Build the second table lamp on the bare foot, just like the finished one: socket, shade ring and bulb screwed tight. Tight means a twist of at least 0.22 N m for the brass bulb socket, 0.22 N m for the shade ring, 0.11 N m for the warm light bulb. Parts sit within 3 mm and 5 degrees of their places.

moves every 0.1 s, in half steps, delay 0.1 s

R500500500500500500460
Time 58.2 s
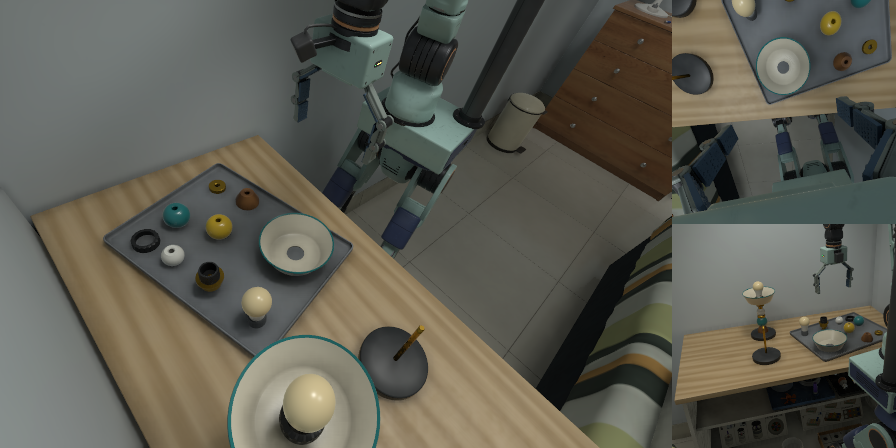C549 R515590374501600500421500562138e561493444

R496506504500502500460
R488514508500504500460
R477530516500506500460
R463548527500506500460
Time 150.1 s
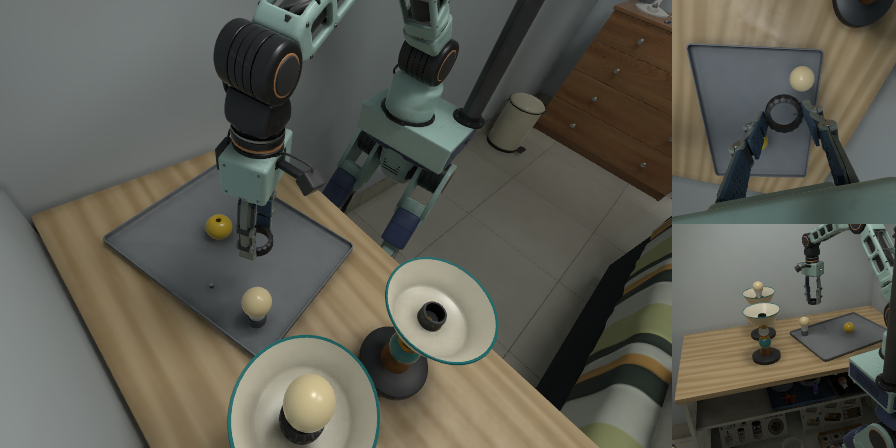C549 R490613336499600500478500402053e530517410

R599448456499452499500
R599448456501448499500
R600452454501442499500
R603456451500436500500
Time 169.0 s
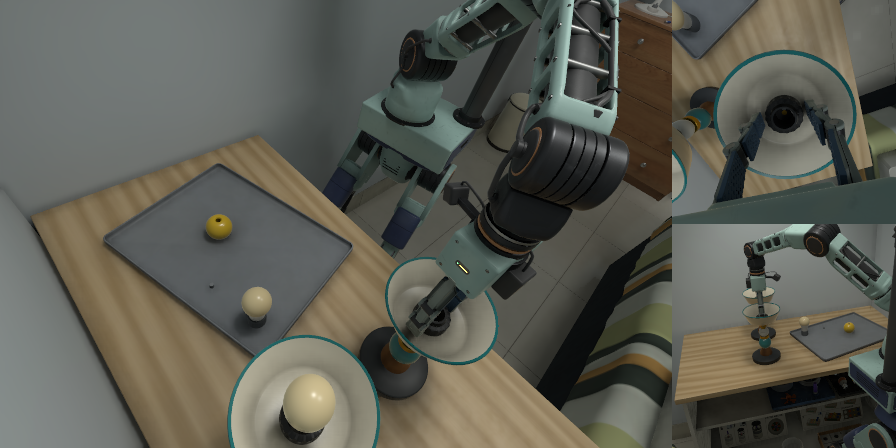C549 R557611308499600500576501565064e581523391

R500500500501388499500
R500500500501388501500
R500500500501388501500
R500500500501390501500e483496502
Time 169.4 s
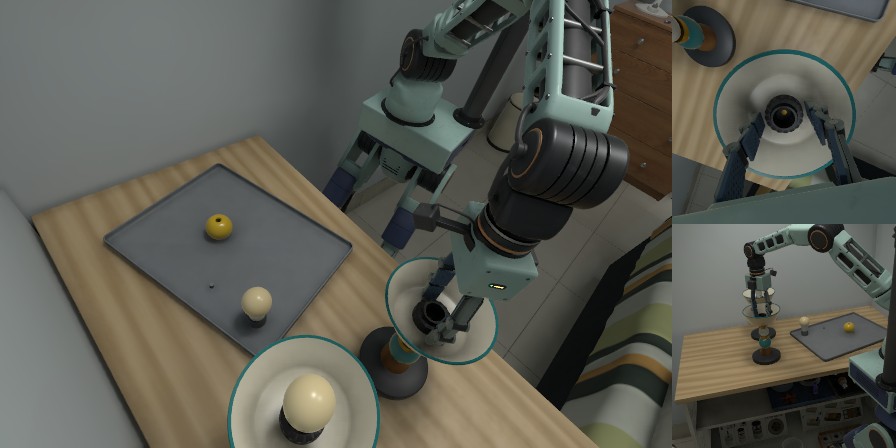C549 R557611308500600500500500600064e575521392

R500500500501388501500
R501500501501388501500
R500500500500388500500
R500500500503386500500
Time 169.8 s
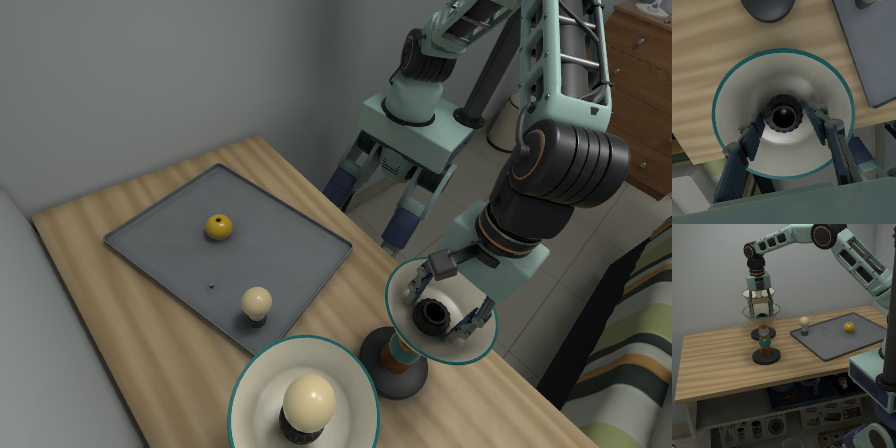C549 R557611308499600500425500566064e571520392

R500500500501388501500
R500500500501390501500
R499500501501390501500
R499500499501388501500
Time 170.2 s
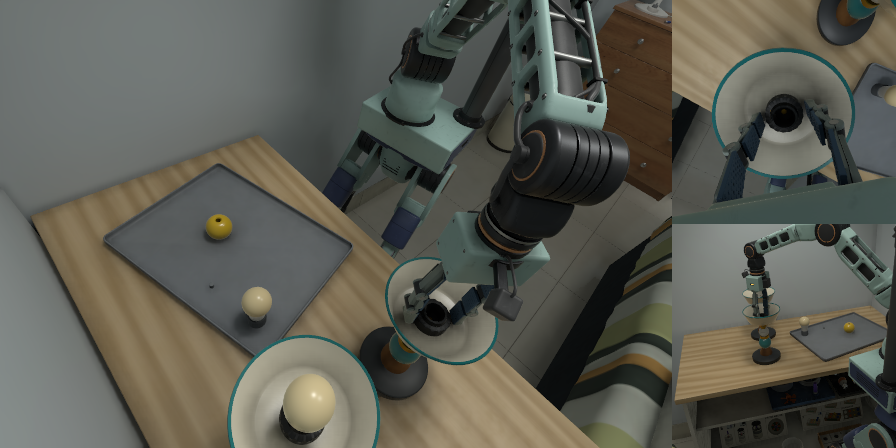C549 R557611308499600500401499486064e565519393

R500500500503388500500
R500500500503388500500
R500502500500390500500
R500502500500388500500
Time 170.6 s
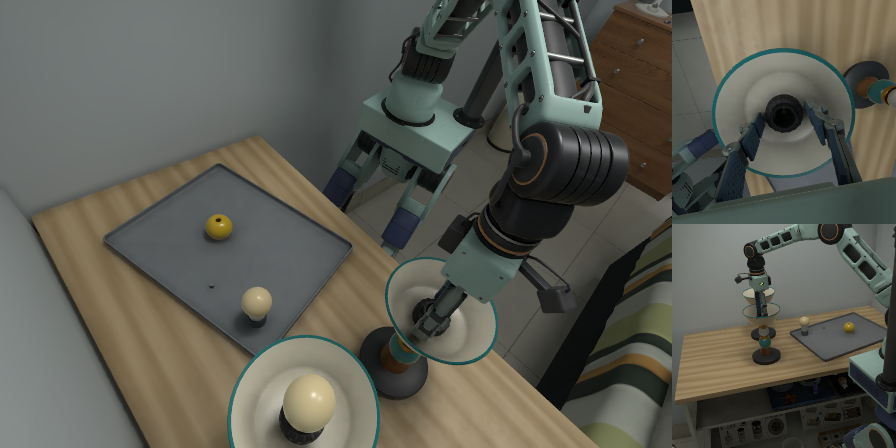C549 R557611308500600500446500416064e559520393

R500500500501394501484
R500500500501436501500
R500500500500480500500
hold
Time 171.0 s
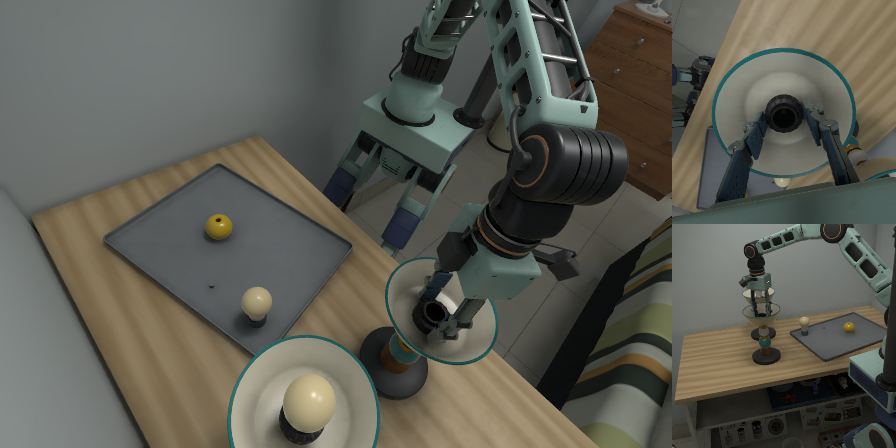C549 R557611308500600500504500400054e555520393

hold
hold
R501500501499546499492e518496502
R501500501499592499500
R501500501499608501500
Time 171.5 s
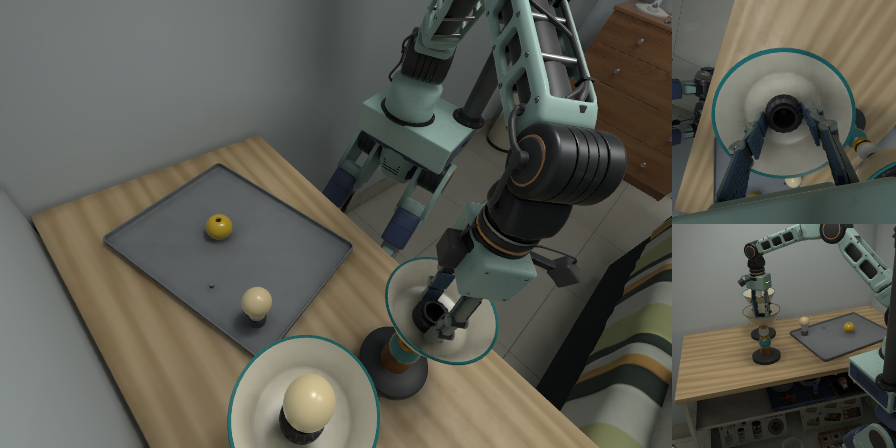C549 R557611308500600500480500402054e556520393

R501500501499608501500
R500500500497608500500
R500500500497610500500
R500498500497608500500
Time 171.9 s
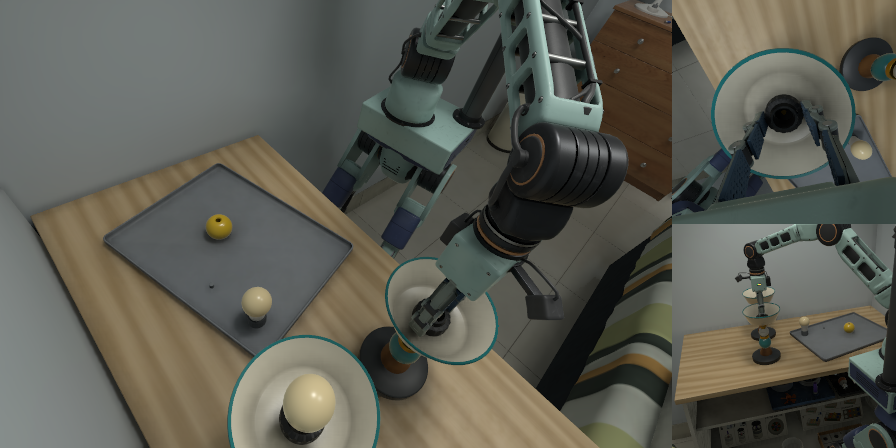C549 R557612308500600500415500447054e562520393

R500498500497608500500
R500498500499606499500
R500498500500608500500
R500498500500608500500
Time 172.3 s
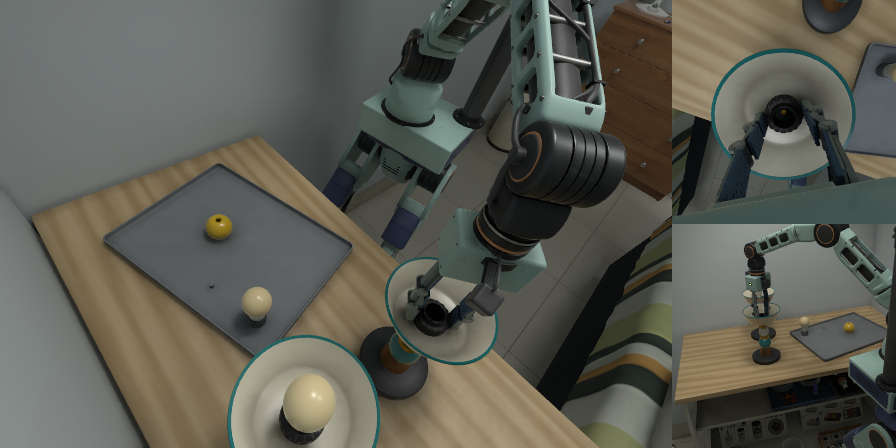C549 R557612308500600500404500527054e566520393

R500498500499608499500
R500498500499608499500
R500498500497608500500
R499498501497608500500
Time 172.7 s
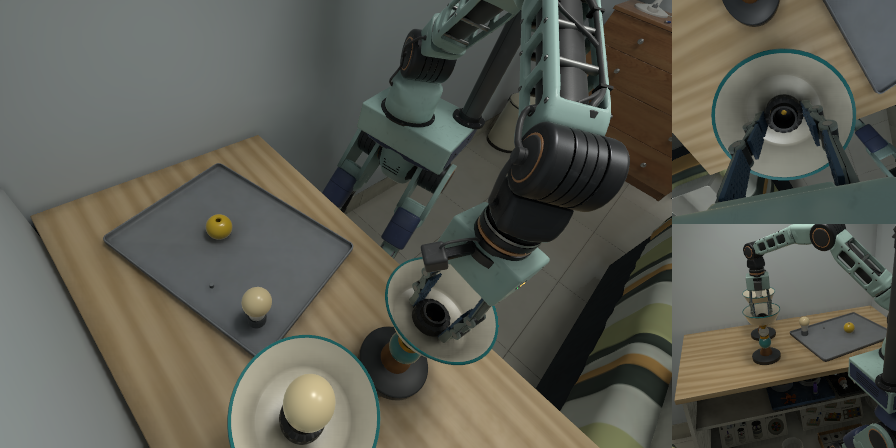C549 R557612308500600501455499589054e571521392

R499498501496606498500
R499498501497608497500
R499498501497608500500
R499498501499600501500e530506496
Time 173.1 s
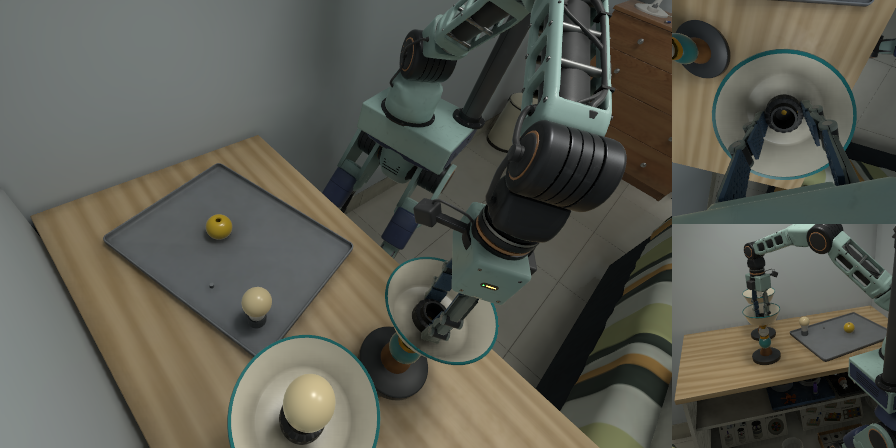C549 R557612308501600500534500594054e576522391

R499498501499592501500
R501498501497580500500
R501498501499568499504
R500498500500542500500
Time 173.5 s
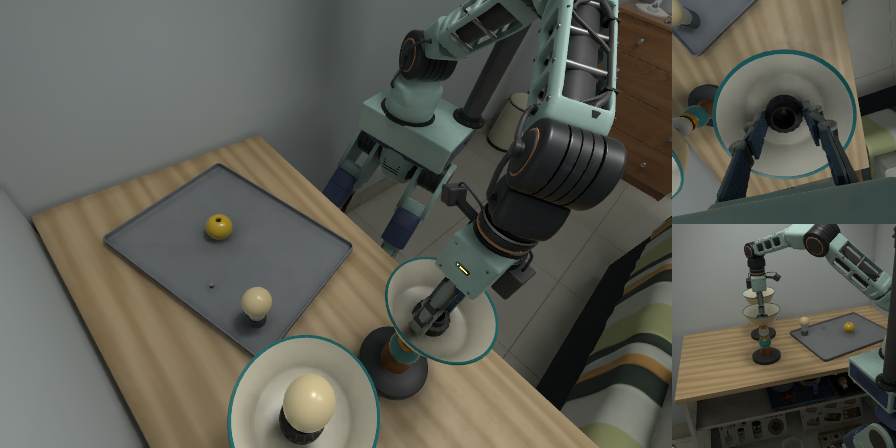C549 R557612308500600499584500554054e581523391

hold
R500500500500506500500
hold
hold
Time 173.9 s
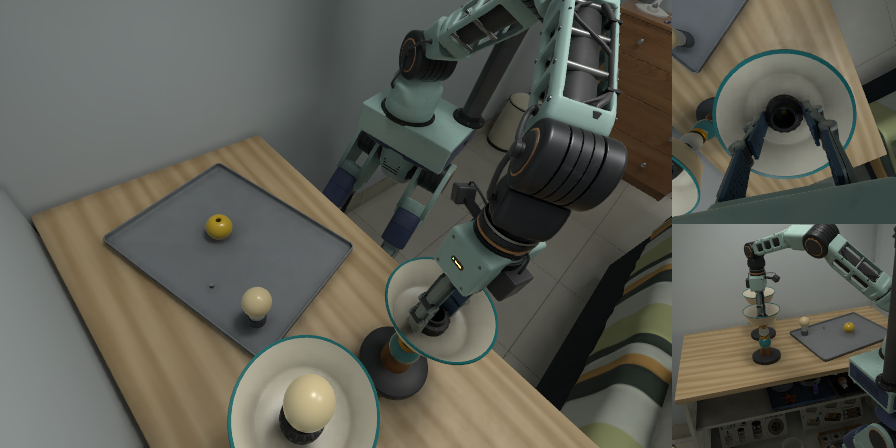C549 R557612308500600500590500544054e582523390

hold
R500500500500502500515
hold
hold
hold
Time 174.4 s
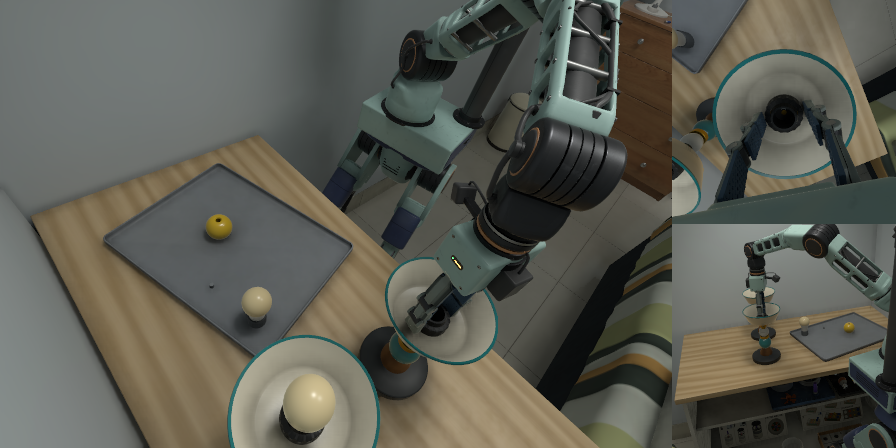C549 R557612308500600500590500544065e582523390

R500494500500496500500
R500482500500488500500
R500460500500474500500
R500438503501456501500
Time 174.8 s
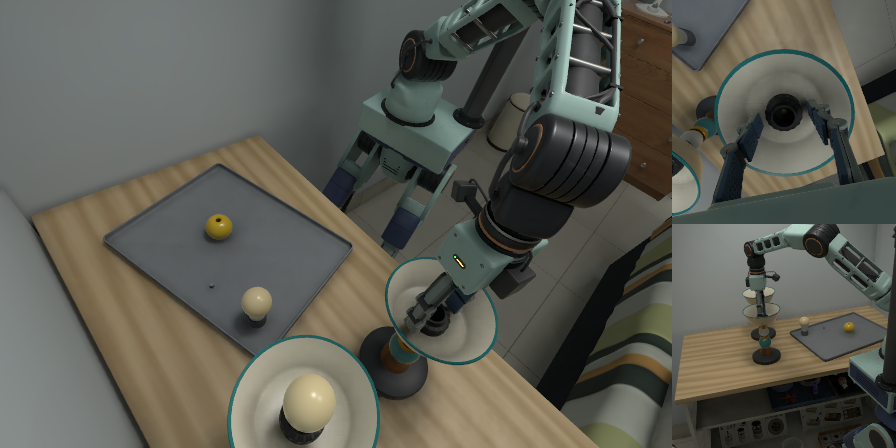C549 R557610308500600500588500547069e581523391

R494420503501438501500
R483414505500424500500
R464430509501416499500
R443456516501412501500
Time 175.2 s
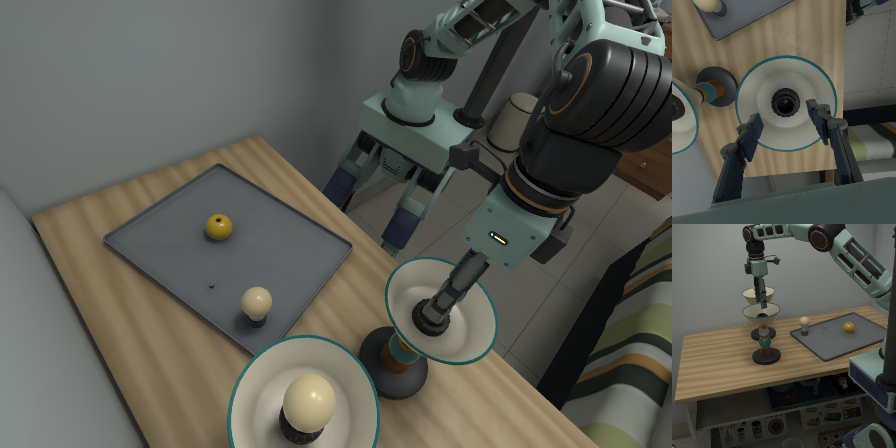C549 R555594308500600499559501581069e577519394

R425488519501414501500
R410512525503414500500
R400532526503414500500
R400544526501414501500
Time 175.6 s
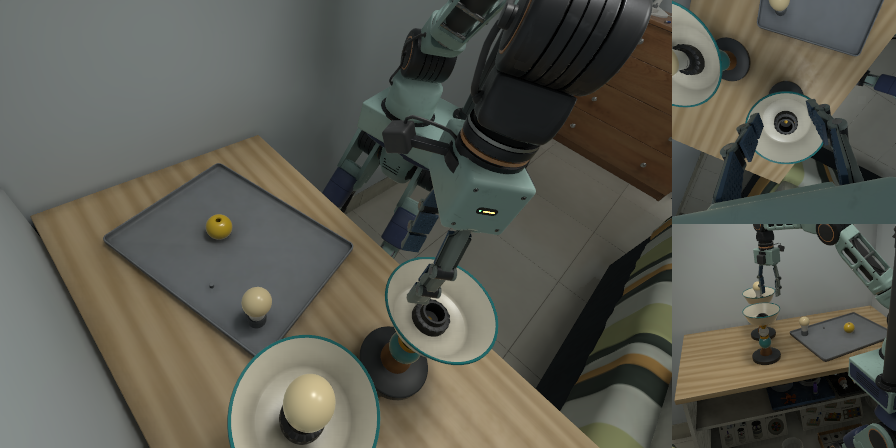C549 R539589312500600500497500600069e567516396

R405554525500414500505
R407564525501414501500
R410572522501418501500
R413578522501420501500e452522493
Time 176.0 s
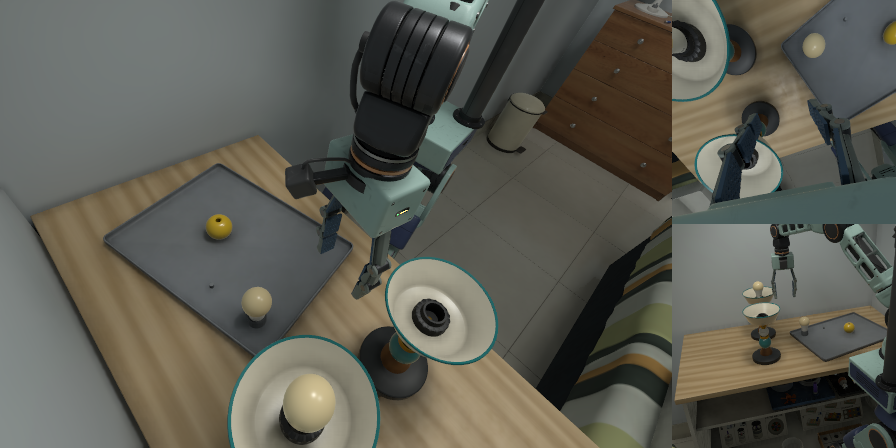C549 R518601318500600500436500577074e554518396

R416580522499426501500
R420584521499430501500
R427580520501434501500
R440570516501440501500
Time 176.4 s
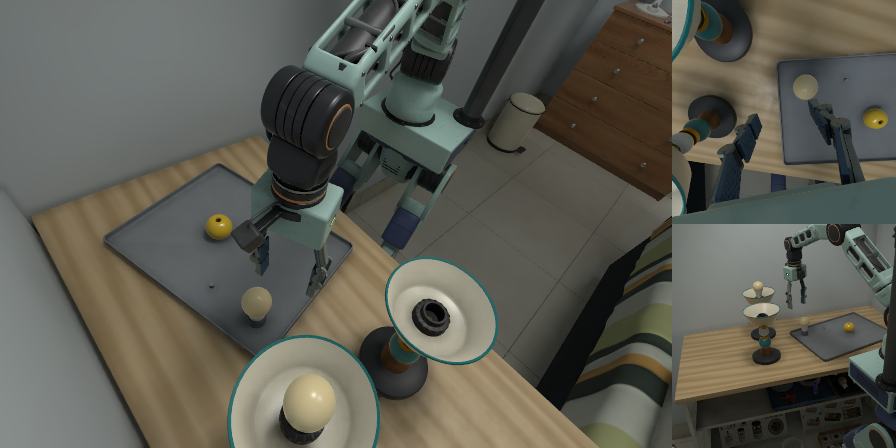C549 R499619322500600500404500530074e542524395

R457554510499450501500
R477536505499466501500
R491520503500482503500
hold
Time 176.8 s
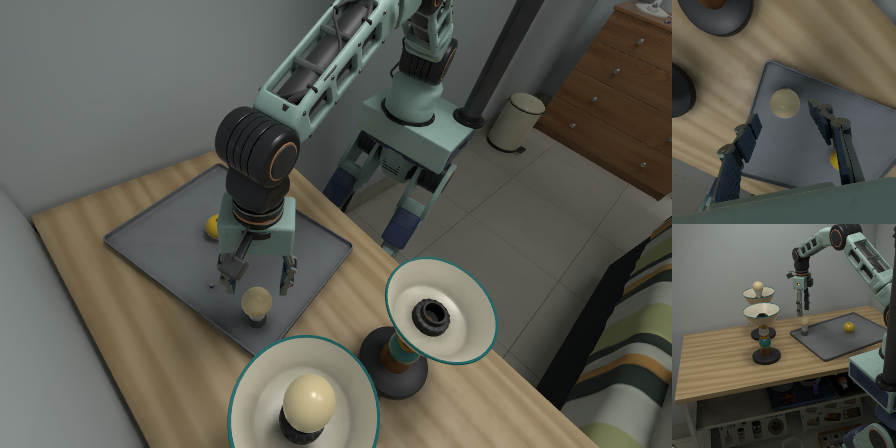C549 R489631324500600500400500492074e534530394

R500502500500500500500
R500500500
hold
R501506501
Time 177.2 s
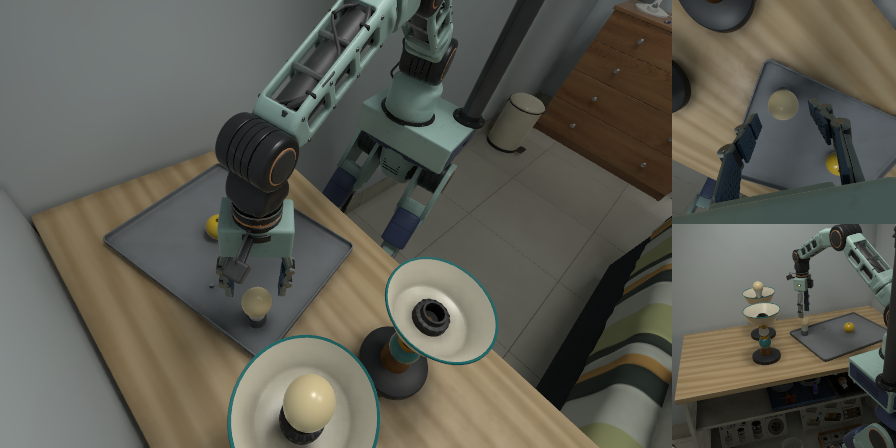C549 R489633324500600500401500490074e534530393

R501518501
R501536501
R500552500
R500554500
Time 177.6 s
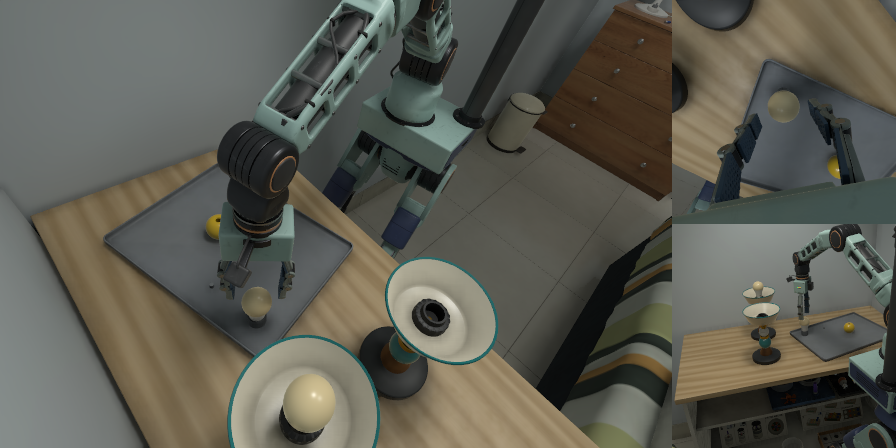C549 R489637325500600500401500490074e533531393

R500542500
R500524500
R500510500
R500502500
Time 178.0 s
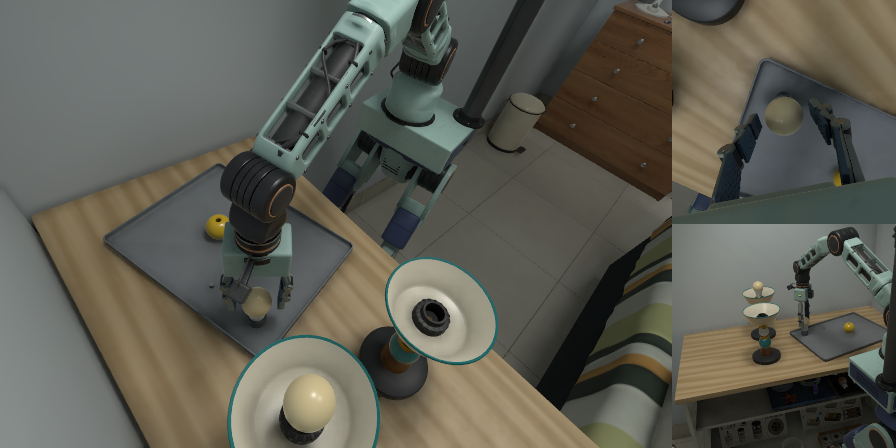C549 R489646325500600500401500490074e532535391

hold
R500498500500498500471
hold
R500500500500500500500
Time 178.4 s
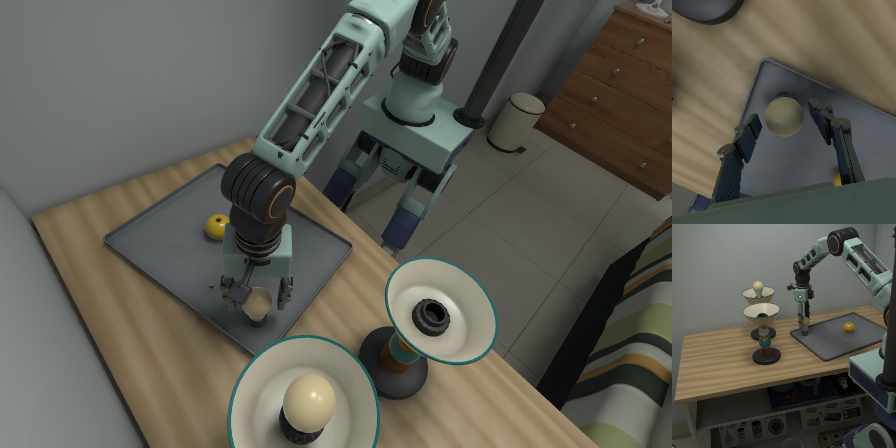C549 R489646325500600500401500489074e532535391

hold
hold
hold
hold
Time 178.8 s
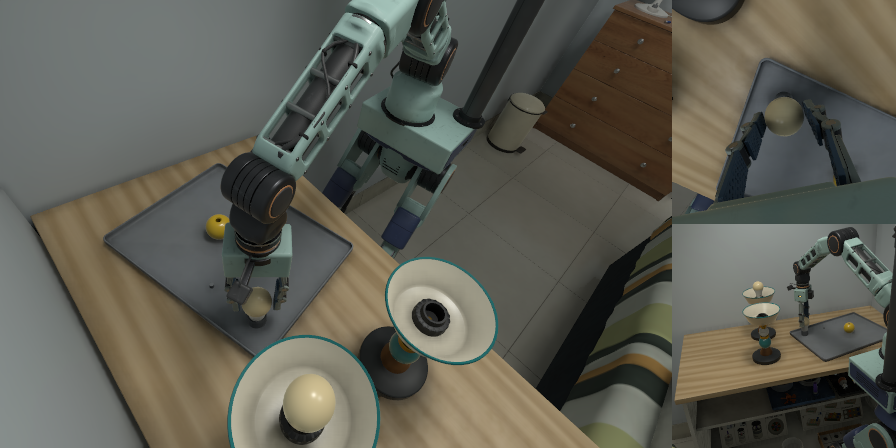C549 R489646325500600500401500489059e532535391

hold
hold
R500500500500500500490
hold
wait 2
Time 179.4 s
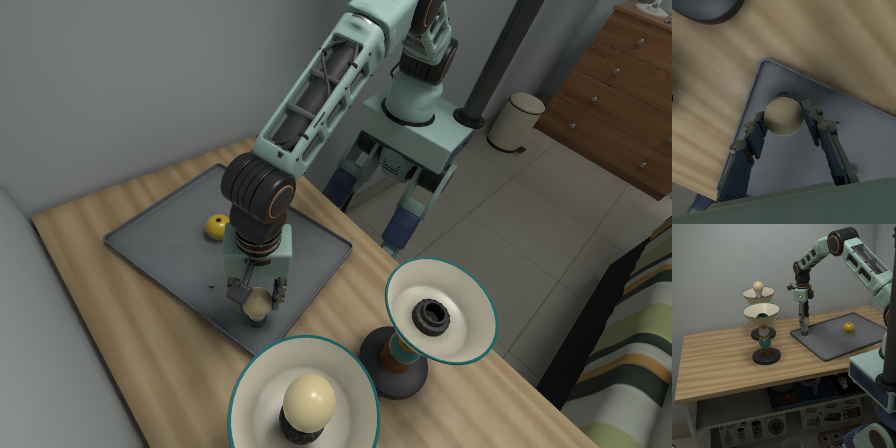C549 R489646325500600500401500489052e532535391

hold
R500488500
R500472500
R500456500
R500442500
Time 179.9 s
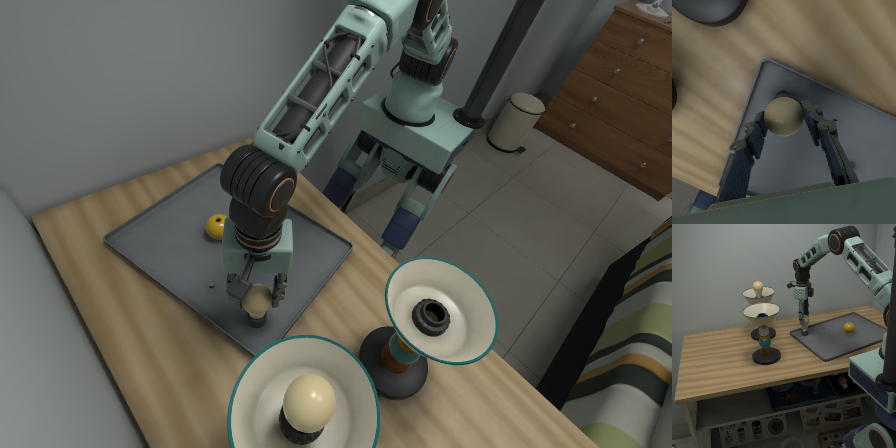C549 R489642325500600500401500489052e532534391

R504424499500494500500
R514410497500484500500
R533400494501458499500
R548394487503430500500
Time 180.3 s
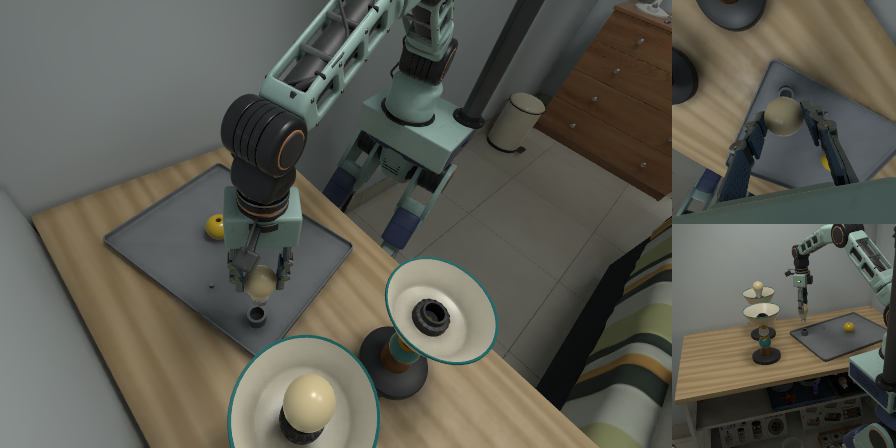C549 R492624324500600499402500479052e535527395

R560396484501416501500
R568396482503414500500
R571400482503416500500
R574402479501418499500
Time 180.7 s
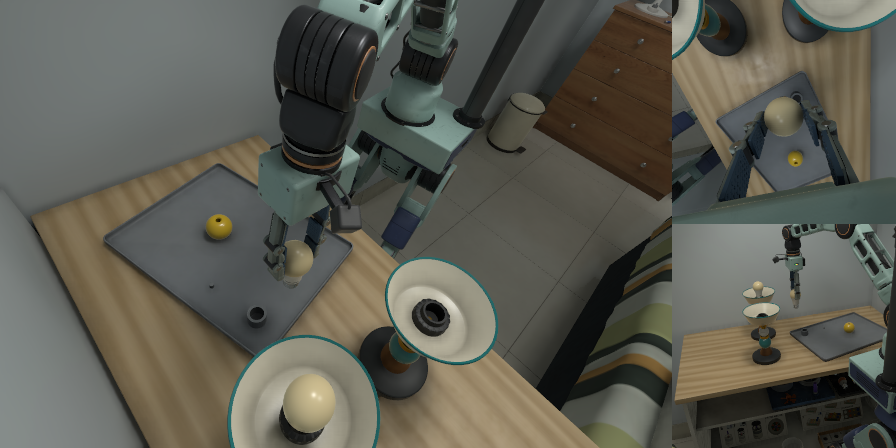C549 R505601321499600500433499426052e540519401

R577408479501416499500
R583416476501412499500
R587432475501410499500
R588448477501408501500
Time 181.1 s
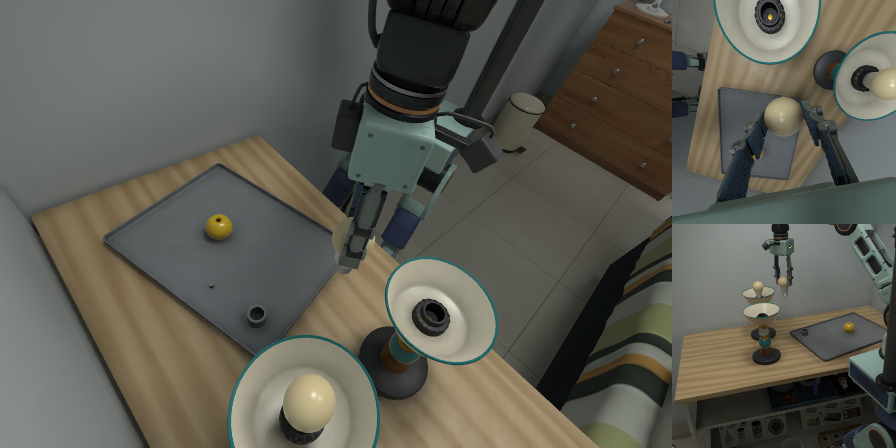C549 R523581317500600500493500400052e544516402

R590468475501410501500
R591484477501412499500
R593506475501412499500
R591524474500412500500
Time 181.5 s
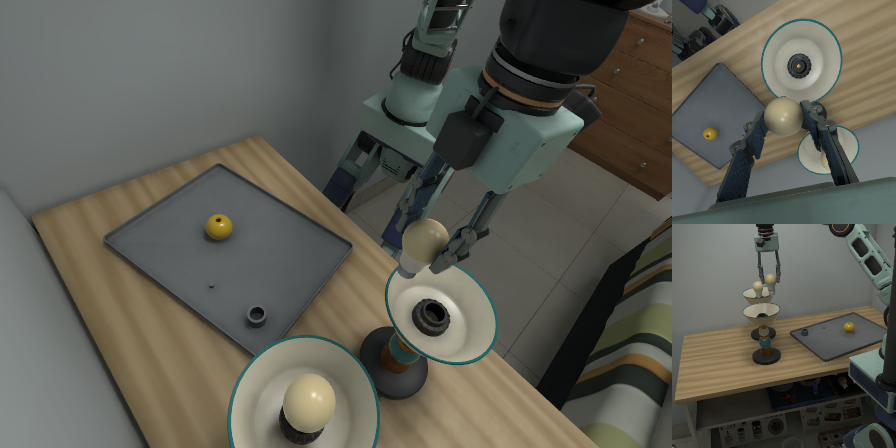C549 R543575312500600500558500419052e550517399

R574546479500412500500e519506488
R546558487500420500500
R520550495499440499500
R504534499499464499500
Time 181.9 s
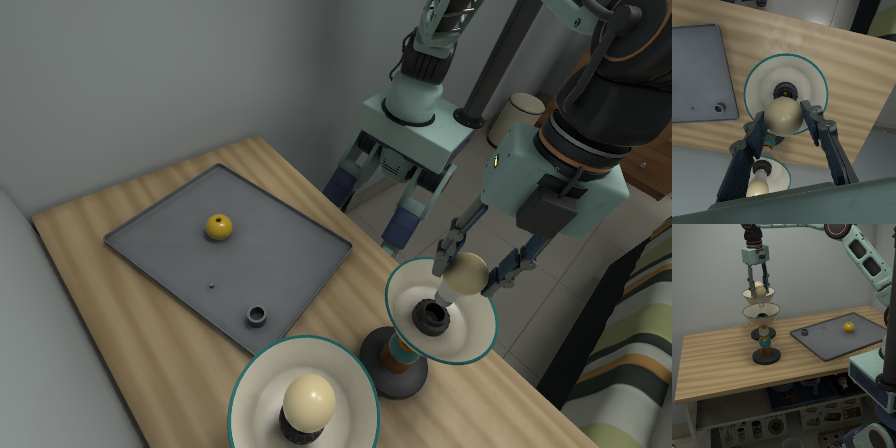C549 R557585308499600500595501469052e554518396

R500518500
R500506500500496500500
hold
hold
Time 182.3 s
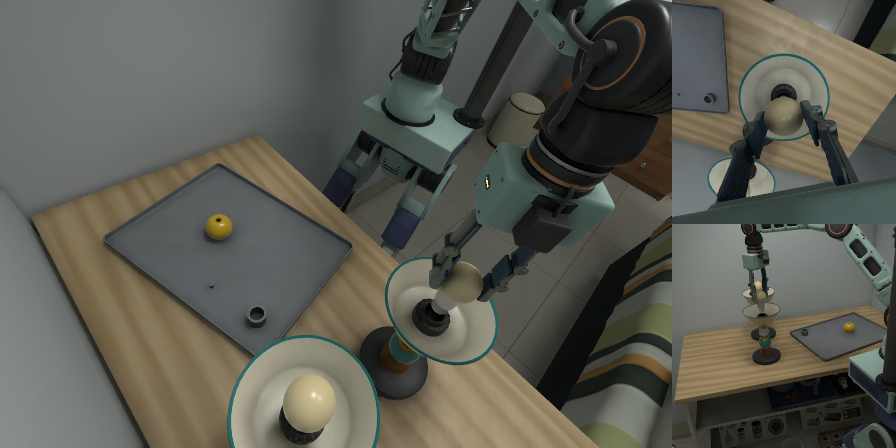C549 R557589308500600500598500480052e552518396

hold
R500508500
R500518500
R499522499
R499522499
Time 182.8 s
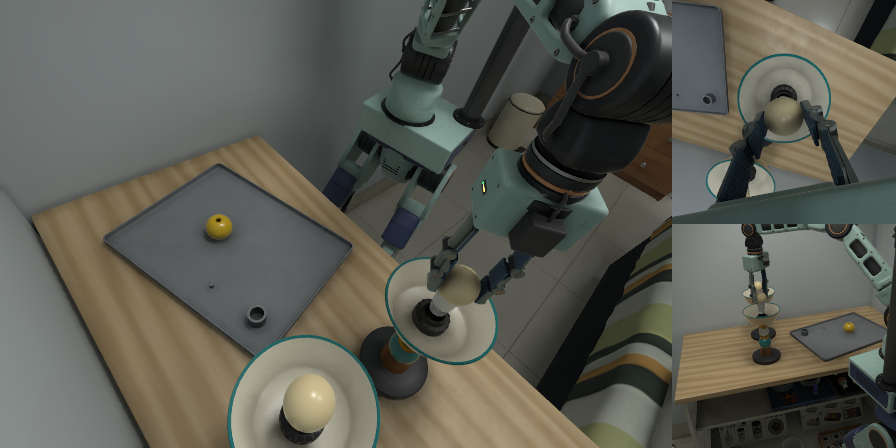C549 R557591308500600500598500480052e552518396

R500520500
R500518500
R500510500
hold
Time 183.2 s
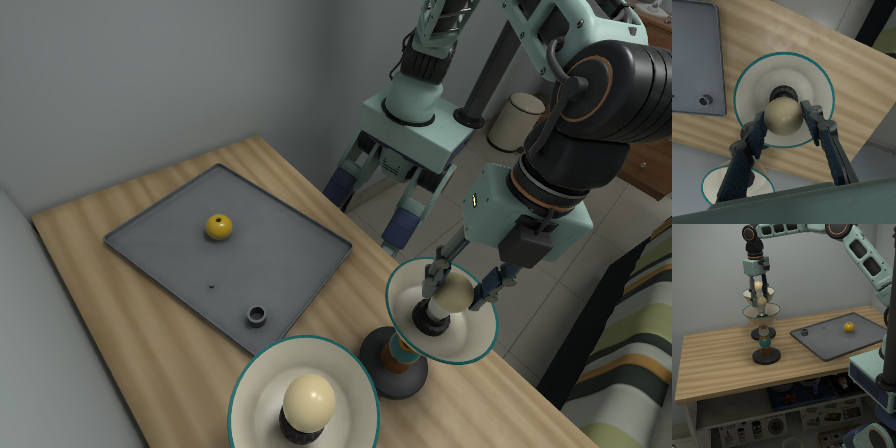C549 R557595308500600499598499480052e551519396

R501504501
hold
R501504501501508501500
R501504501500548500500
R501504501500590500500
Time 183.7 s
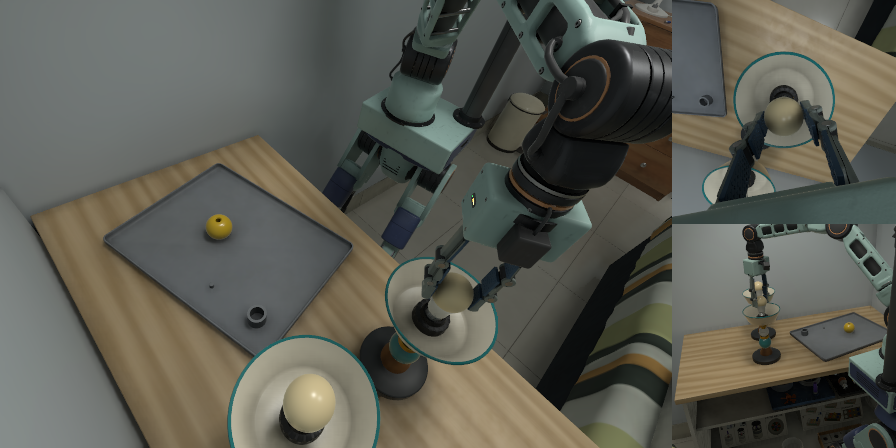C549 R557595308500600499597500477052e551519396

R501504501501610499500
R501504501500612497500
R503504503499612499500
R501504501499614499500
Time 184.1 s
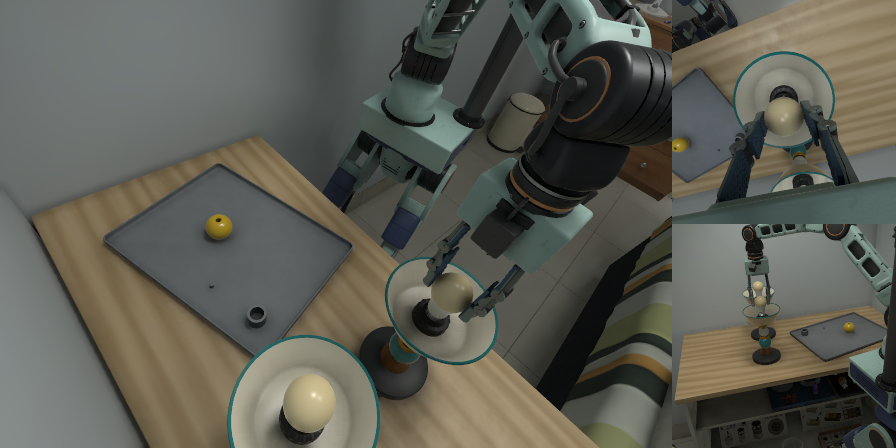C549 R557595308500600500555500417052e555518396

R501504501499616499500
R501504501497616497500
R501502501496614498500
R501502501497614500500
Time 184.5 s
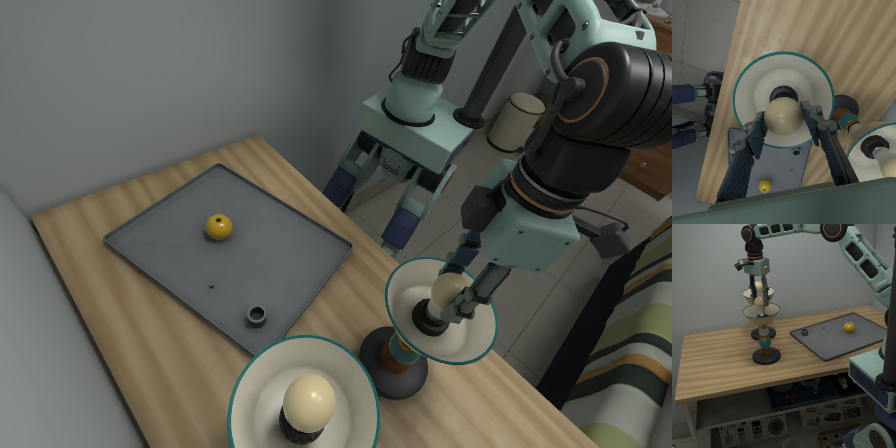C549 R557595308500600501472501404052e559518395

R501502501499614501500
R501502501499614501500
R503502500499614501500
R503502500499614501500e530498499
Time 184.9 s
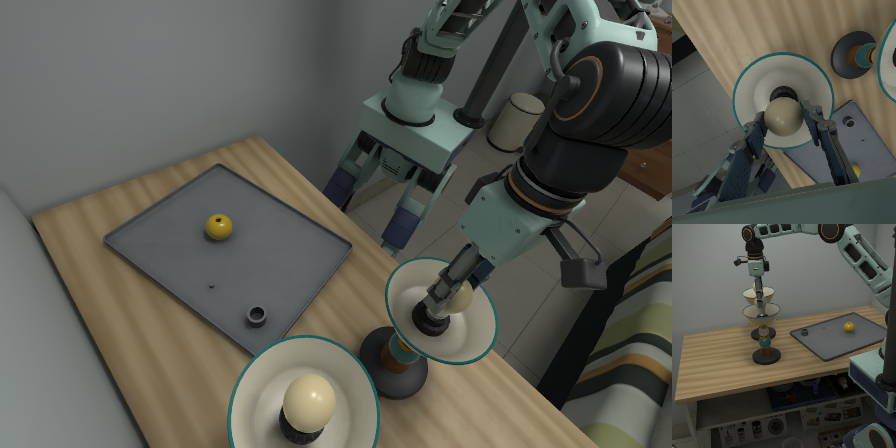C549 R557595308501600500409501458052e563517395

R501502501497612500500
R501502501497612500500
R503502500500612500500
R501502499501614499500
